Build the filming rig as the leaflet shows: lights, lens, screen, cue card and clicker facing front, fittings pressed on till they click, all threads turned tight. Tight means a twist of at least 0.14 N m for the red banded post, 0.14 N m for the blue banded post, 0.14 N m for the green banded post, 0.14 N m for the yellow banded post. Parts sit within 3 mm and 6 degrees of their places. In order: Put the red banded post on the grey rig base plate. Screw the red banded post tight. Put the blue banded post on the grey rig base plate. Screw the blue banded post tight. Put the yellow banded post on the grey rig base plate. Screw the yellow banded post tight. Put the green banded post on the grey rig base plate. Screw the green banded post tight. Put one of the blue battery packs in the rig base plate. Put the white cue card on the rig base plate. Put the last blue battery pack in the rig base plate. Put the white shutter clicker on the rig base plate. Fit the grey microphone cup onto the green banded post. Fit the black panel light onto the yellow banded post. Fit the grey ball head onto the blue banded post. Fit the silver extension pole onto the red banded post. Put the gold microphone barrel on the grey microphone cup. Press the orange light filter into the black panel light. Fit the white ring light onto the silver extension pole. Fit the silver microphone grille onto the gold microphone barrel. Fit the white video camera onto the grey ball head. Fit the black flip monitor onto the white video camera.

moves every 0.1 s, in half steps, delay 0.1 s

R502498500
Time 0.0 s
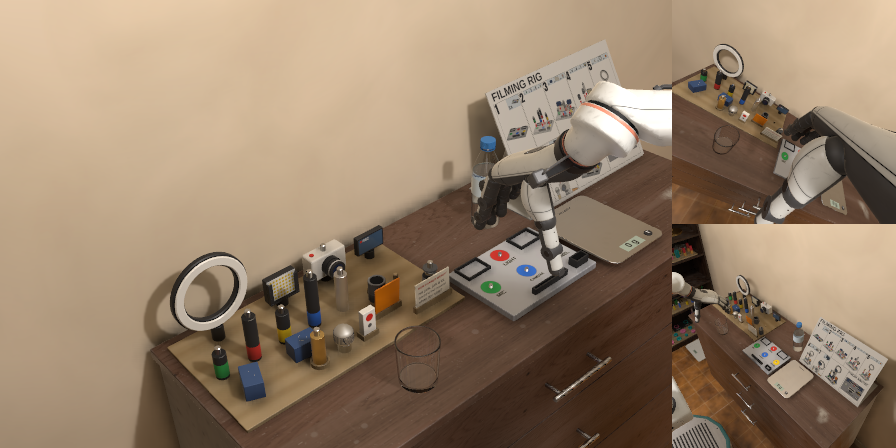C534 R559693522500600500447500585136t521485675i530648677m506649678r482650673l460647646e674620453

Ri499500500m500498500
Ri497500500m500473498r500485502l500497502
Ri494500500m501437479r501441491l502469509
Ri493500499m502423446r502417458l509424494
Rm503446439r503431425l510414454
Rm502478457r502469435l506446436
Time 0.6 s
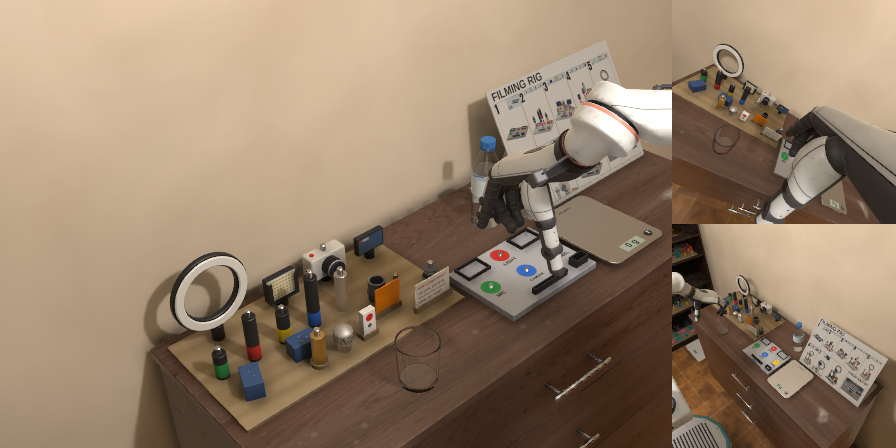C534 R559693522500600500447500585109t521484675i524647677m507584654r483588660l464608655e674620453

Rm501496484l501487452
Rm500499491r501500492l499502479
Rr501500497l501500495
Rl501500497 B502503501
Rl501500497 B507511503
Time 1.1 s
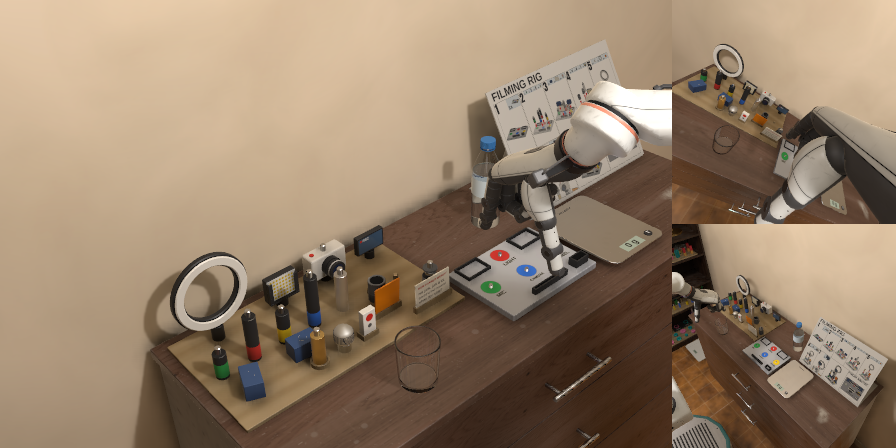C534 R559693522500600500447500585097t521484675i522643678m509562607r486557595l469555588e674620453

Rl501501498 B515523507
Rl501501498 B522534510
B528543512
B531548514
B533552515
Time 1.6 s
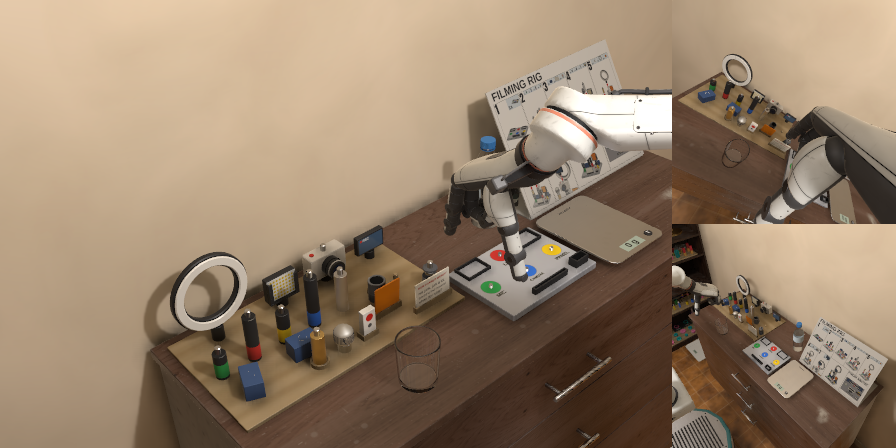C534 R541693519500600500444500583097t521484675i522643678m508562606r486557594l470556585e658620453

B533552515
B532550515
B529546514
B525539511
B520530509
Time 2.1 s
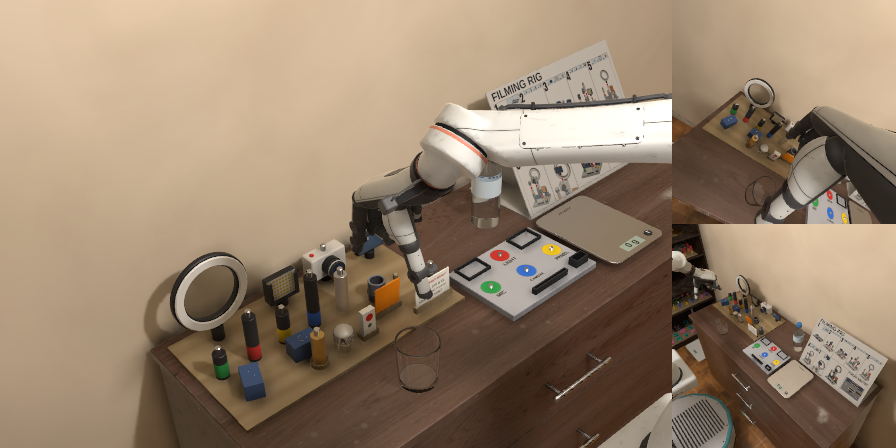C534 R504693511501600500440500580097t521484675i522643678m508562606r486557594l470556585e625620452

B513519506
B505508502
hold
hold
hold
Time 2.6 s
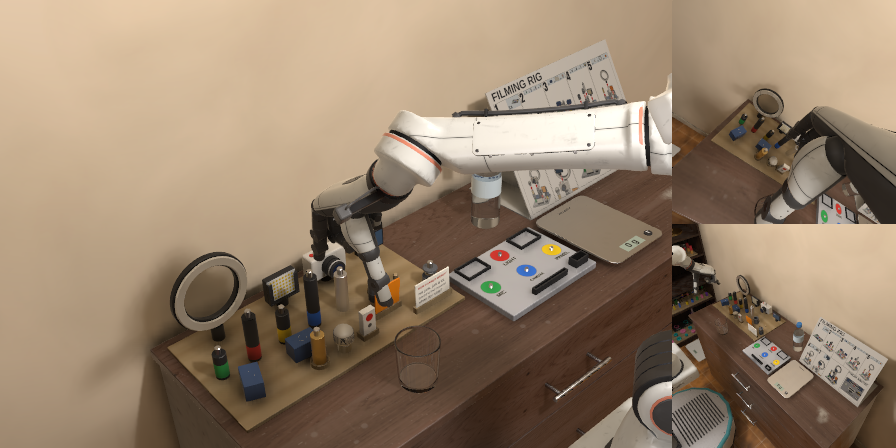C534 R492693508501600500438500579097t521484675i522643678m508562606r486557594l470556585e614620451

hold
hold
hold
R500486502t500502501i499500500
R498474504t500507501i500494500
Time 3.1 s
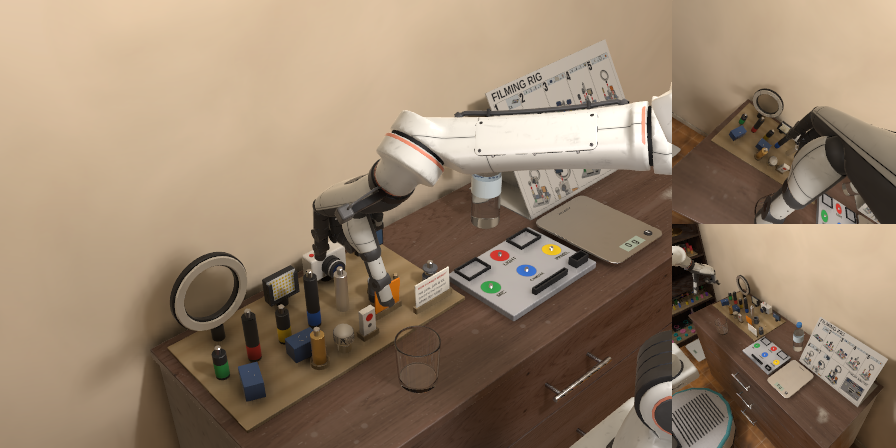C534 R492693508500600500438500579097t521484675i522643678m508562606r486557594l470556585e614620451

R489464509500498500500t500511501i500490500
R475460516500496500500t500514501i500489500
R466464523500494500500i500490500
R462468527500494500500i500489500
R460474529500494500500t500503498i500490499
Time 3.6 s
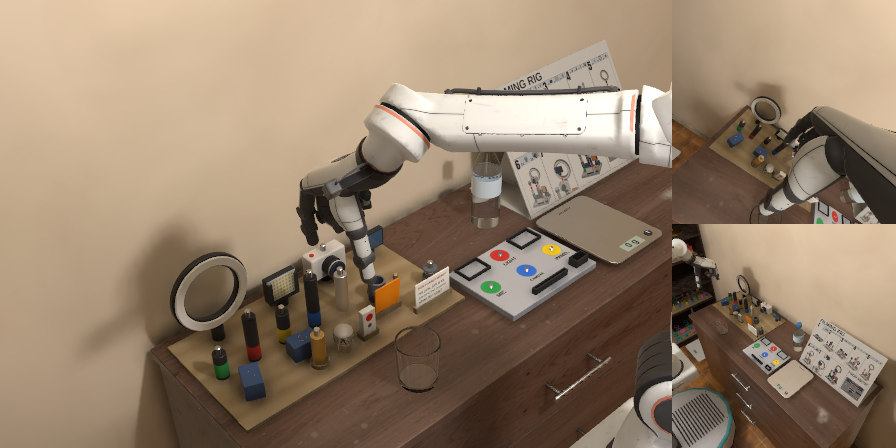C534 R487684511501600500436500577074t522501678i521630678m508562606r486557594l470556585e609620452

R458478529500492502500t500508500i500490500
R456482530500492502500t500511500i500488500
R456482530500492502500t500511500i500488500
R458484529500492502500t500510500i500488500
R458484529500494502500t500510500i500488500
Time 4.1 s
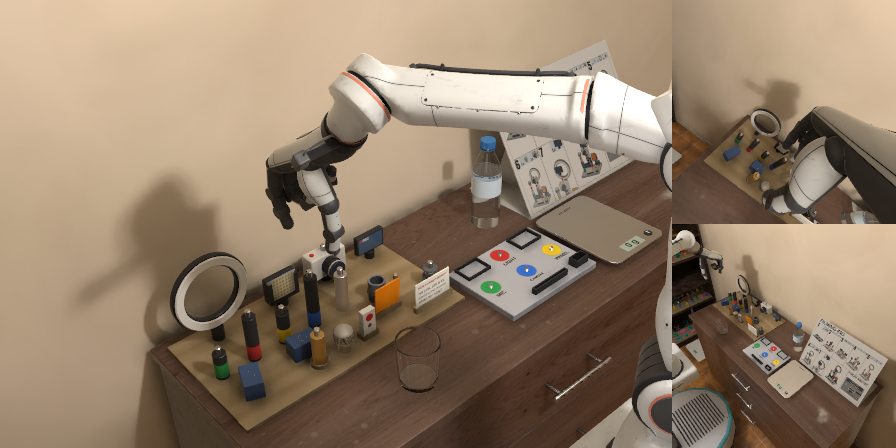C534 R475679519501600500431501572054t522511677i522611678m508562606r486557594l470556585e596620457

R458486529500494502500t500510500i500495500
R456488530500492502500t500510500i500495500
R456492532502492502500t500511500
R456498532502494504500t499500500i500499500
R458508529500494504500t501511498i501486497m500500498r500500498l500500499
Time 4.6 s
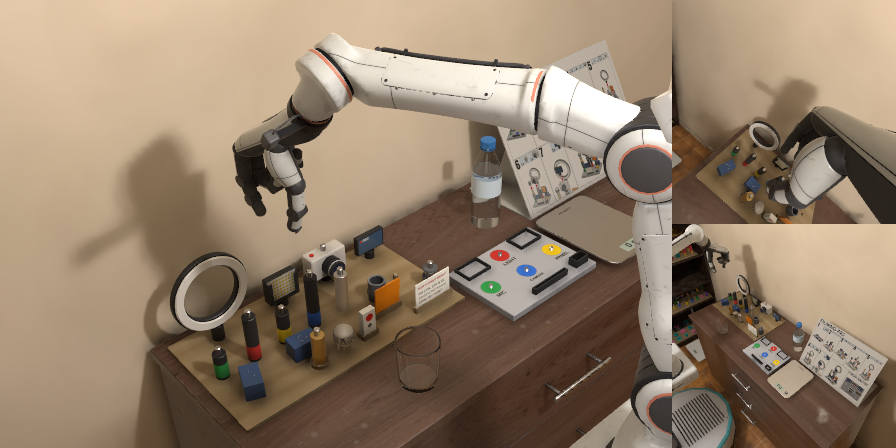C534 R463676528501600500426501567033t522527677i522601678m509562606r486557594l470556585e582622464

R460518527500494502500t500503500i499499500m500501500r499500500l500499500
R464528525500494502500t500505500
R470536520500494502500t500510499i500494499m500500499r500500499l500500499
R477544516500496502500t500501500i500502500m500499500r500500501l500501500
R483548513502496502500
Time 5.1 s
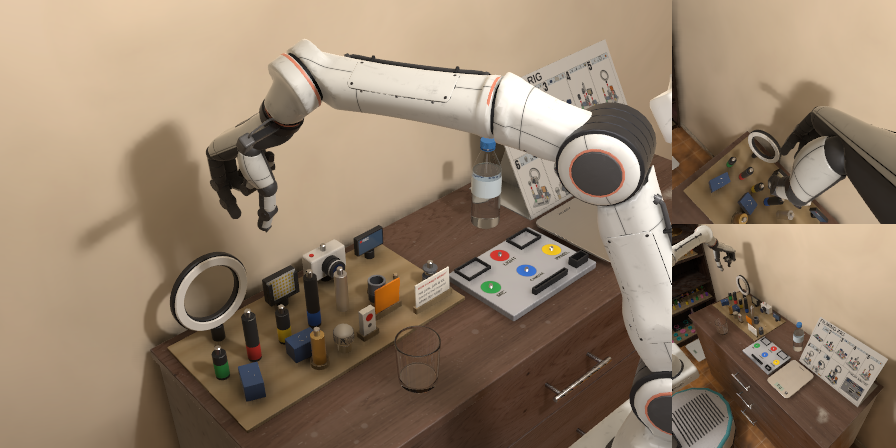C534 R451682535501600499422501563023t522535676i522596678m509562605r486557593l470555584e571626471

R487548511m500500501l501500501
R489548509500498504500
R491552507
R494552506
R496552504
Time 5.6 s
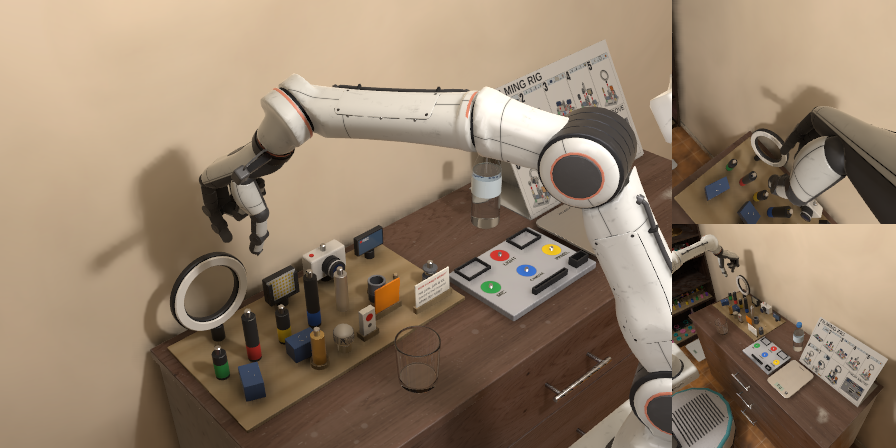C534 R447696538500600500420500560025t521534677i522599678m509562605r486557594l470556585e567629473

R498554504500498500500
R498554504
R498554502
R500552500
R500552500
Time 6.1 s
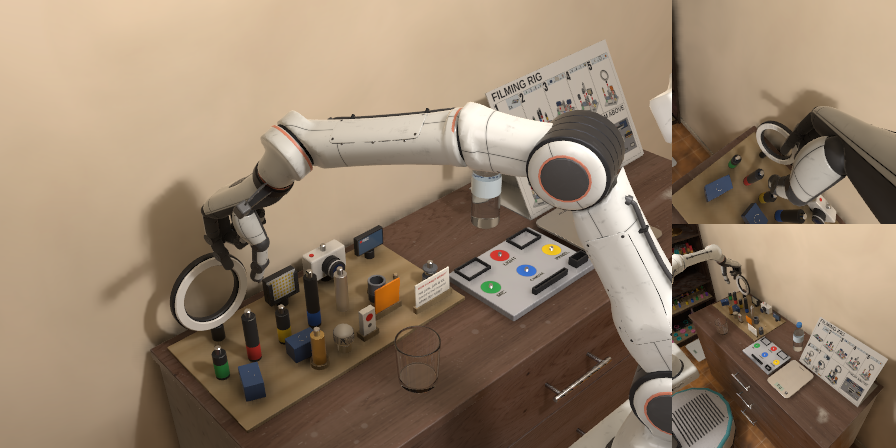C534 R445711539501600500420501560025t521534677i522599678m509562605r486557594l470556585e564630475

R500552502
R502552500
R504540500
R504526500
R502510500
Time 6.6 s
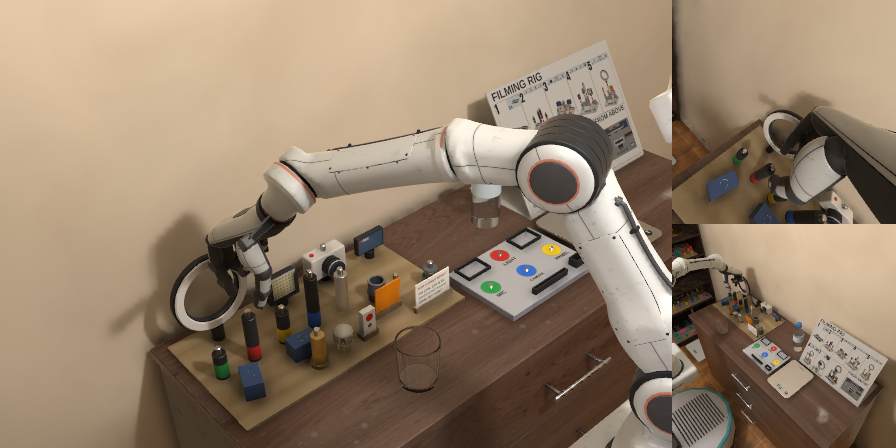C534 R445726540501600500420501560025t521534677i522599678m509562605r486557594l470556585e562632476

hold
R502496500
hold
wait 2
R504496500
R506494500
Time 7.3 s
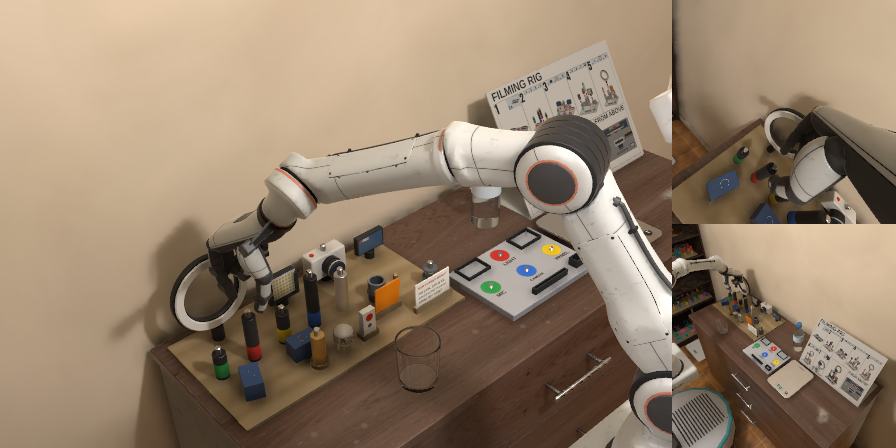C534 R445727540500600500420500560025t521534677i522599678m509562605r486557594l470556585e561633476

hold
hold
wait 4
R502506500t500501500i499500500
R500516500t500507499i500494499m500500499r500501498l500500499
R500528500500498500500t500502500i500498500m500501500r500501500l500499500
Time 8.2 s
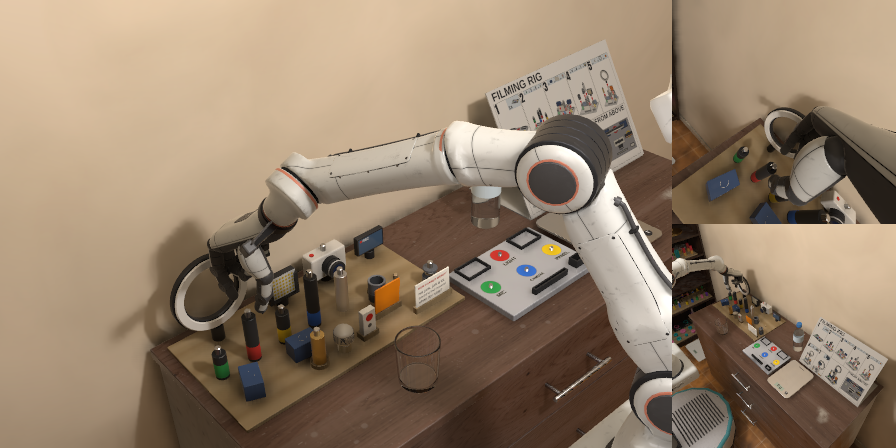C534 R445728540500600500420500560024t521534676i522599678m509562605r486557594l470556585e561632476

R502534500t500504499i500496499r500500499l500500499
R502536502t501511498i501489498m500500497r500501496l500501497
R502536500t500501500i500498500m500500501r500500499l501500500
R502528500t500506499i500494499m500500498r500500498l501500499
R504518500t499491502i499507502m500500502r500500503l500500502
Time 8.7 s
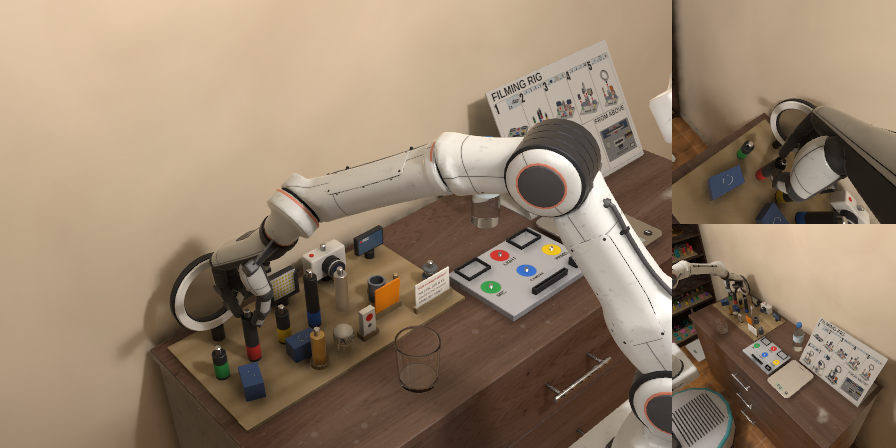C534 R444738540501600500419501559012t522543675i522591677m509562604r486557592l470556583e559634478

R504508500t499494501i499505501r500500502l500500501
hold
Rt500498500
Rt500504500i499497500
Rt501506500i500495500
Rt500505500i500495500
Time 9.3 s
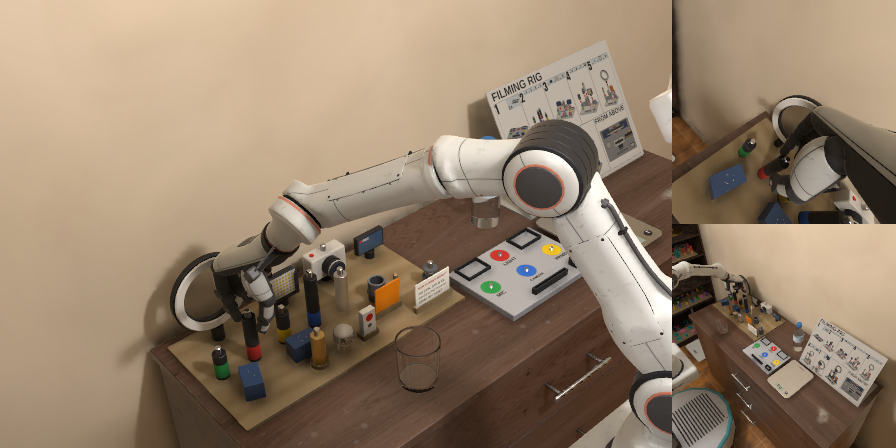C534 R445740540500600500419500559020t521537676i521596678m509562605r486557594l470556584e558635478

Rt500504500i500494500
Rt500503500i500495500
Rt500503500i500494500
Rt500504500i500499500
Rt500506499i501492498m500500499r500500499
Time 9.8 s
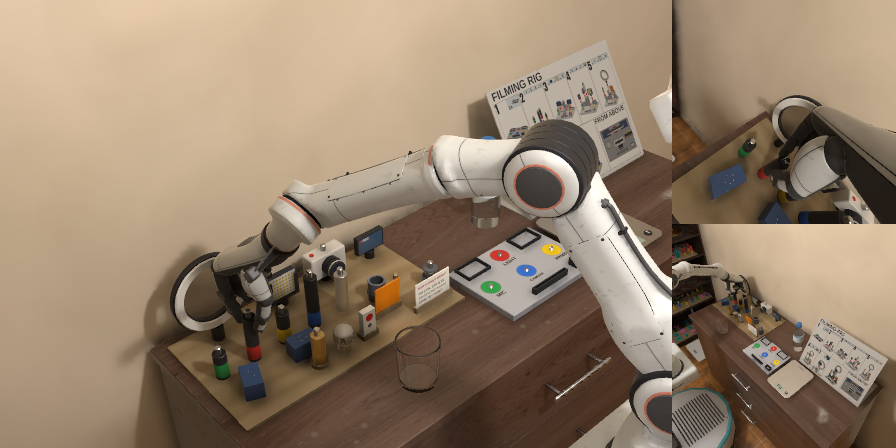C534 R445739540500600500419500559010t521544677i522588679m509562605r486557594l470556584e558635478

R502498500t501514496i502485495m500500496r500500496l501500496
Rt502520493i504478492m500499495
Rm500500495r500500496l501501496
Rt502521494i503479493m500500495r500500496l501501496
Rt502521494m500500496r500501496
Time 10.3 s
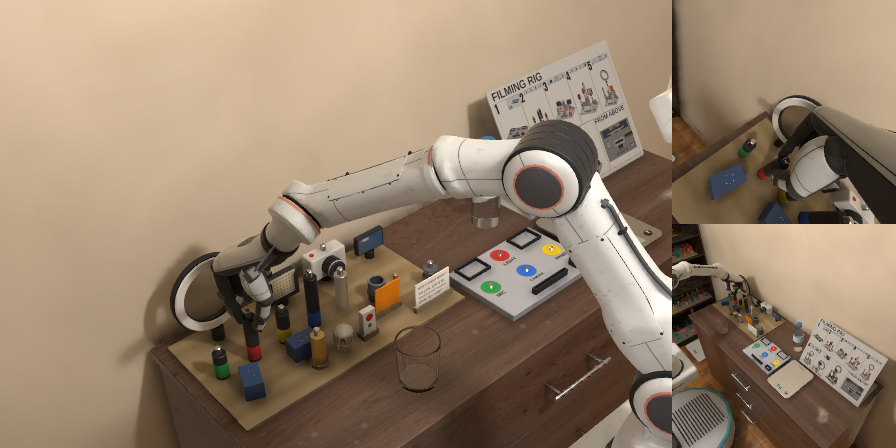C534 R445740540500600500419500559007t521545676i523586678m509562600r486557589l470556580e558635478

Rm500500496r500501496l500501497
Rm500500496r500501496l500501497
R502494500
R502484500m500500496r499501496l500501497
R504470500
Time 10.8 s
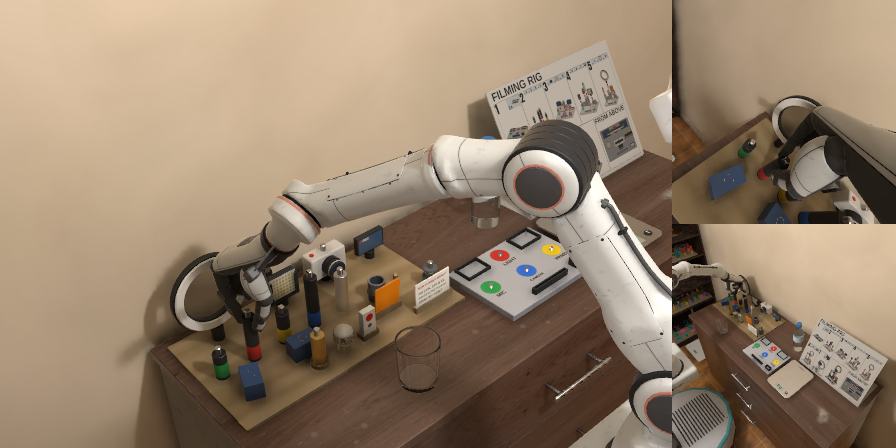C534 R444739540500600500419500559007t521545676i522586678m509562594r486558583l470558575e558635478

R512452497m500501497r499502498l500501498
R524436496500502500500
R548426496m500502498r500502499l500501499
R570424498498504500500
R587434509
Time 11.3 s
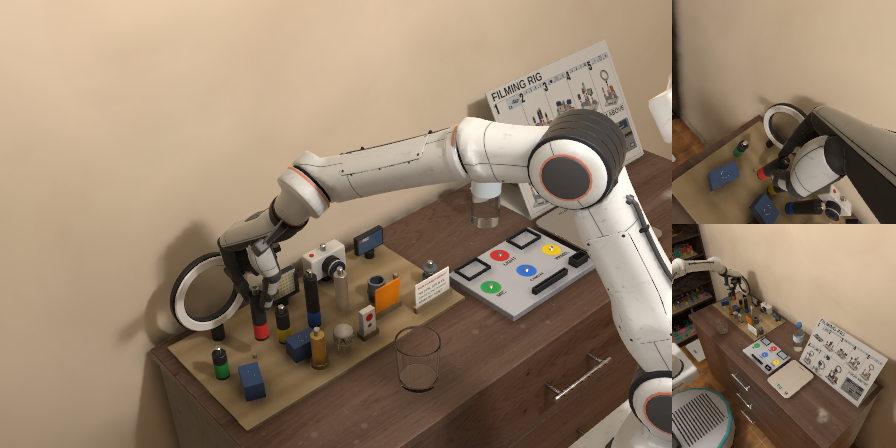C534 R451724539500600500420500560008t521545676i522586678m510564590r486560580l469559572e565630475

R594448523498504498500
R593468537498506498500
R596478551498506498500
R597488558498506498500
R595492561500506498500
